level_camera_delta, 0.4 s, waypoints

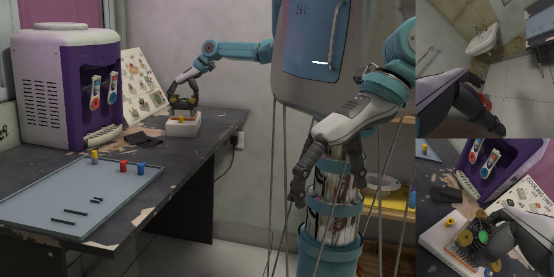R -82 345 1513, 0 100 0, -100 0 8, 74, tips 17 3 125, 24 92 126, 7 92 125. L 177 241 531, 0 100 0, 90 0 43, 96, tips 15 12 123, 21 -106 124, 4 -106 125. Base. Camera 1163, 1 31 95, 100 -2 0

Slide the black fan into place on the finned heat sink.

R506500511500497500485t501535496i499483500m499483498 L500500500 B500500500
